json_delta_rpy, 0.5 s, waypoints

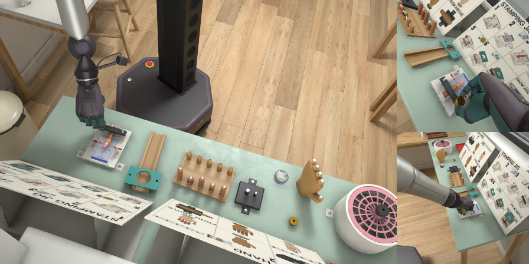R 551 261 54, 0 1 -100, 65 76 1, 11, tips 16 28 124, 15 63 125, 6 45 69, -10 42 62, -21 41 56. Base. Camera 848 813 942, -45 -30 -84, -64 76 7

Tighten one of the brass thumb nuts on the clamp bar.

{"arm": {"position": {"x": -0.4, "y": 0.6, "z": 0.1}, "grip": 0.12, "thumb": {"thumb_x": -14.9, "thumb_y": 1.8, "thumb_z": -0.3}, "index": {"index_x": 14.0, "index_y": -0.9, "index_z": -0.1}, "middle": {"middle_x": 0.0, "middle_y": 0.0, "middle_z": 0.1}, "ring": {"ring_x": -0.1, "ring_y": -0.1, "ring_z": -0.7}, "little": {"little_x": 0.3, "little_y": 0.0, "little_z": 0.0}}}
